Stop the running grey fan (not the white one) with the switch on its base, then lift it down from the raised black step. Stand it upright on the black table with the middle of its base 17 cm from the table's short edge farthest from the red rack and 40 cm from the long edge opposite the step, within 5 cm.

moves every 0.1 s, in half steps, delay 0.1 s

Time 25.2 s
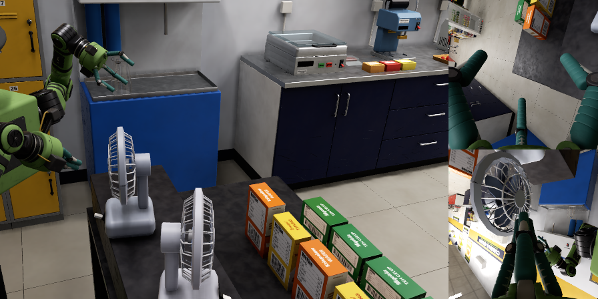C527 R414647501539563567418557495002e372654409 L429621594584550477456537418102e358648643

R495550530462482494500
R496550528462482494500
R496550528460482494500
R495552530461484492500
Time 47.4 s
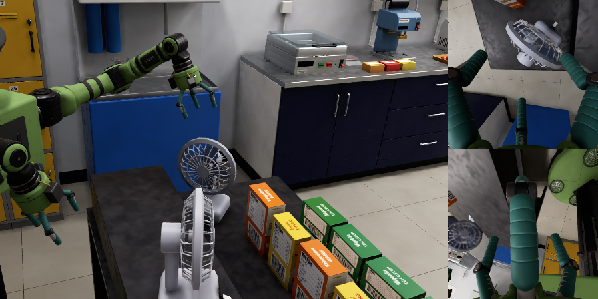C527 R411672470528593525437537432100e359641400 L488647601537592487428520434102e414634633

hold
hold
hold
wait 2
L503502499
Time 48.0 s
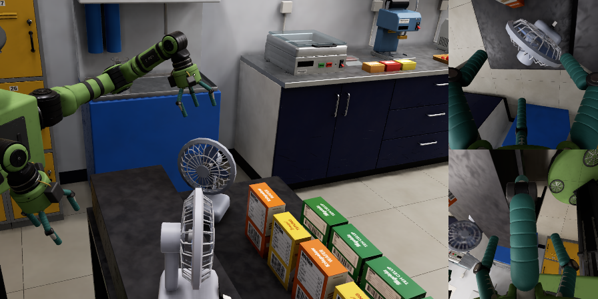C527 R411672470528593525437537432100e359641400 L487646601537592487428520434102e414633633

hold
L502502501
hold
hold
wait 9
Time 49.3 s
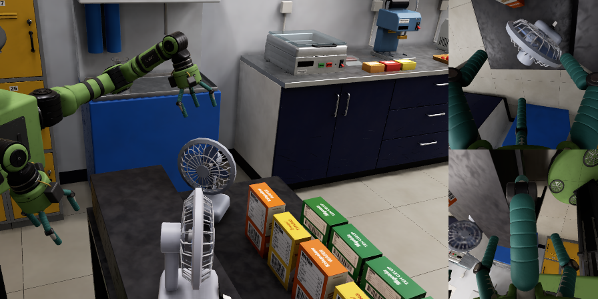C527 R411672470528593525437537432100e359641400 L488646601537592487428520434102e414634633

hold
hold
hold
hold
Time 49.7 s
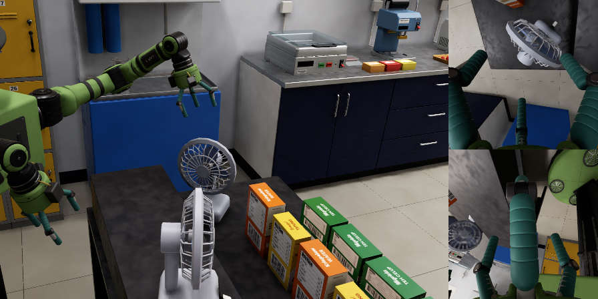C527 R411672470527593525437537432100e359641400 L488646601537592487428520434102e414634633

done
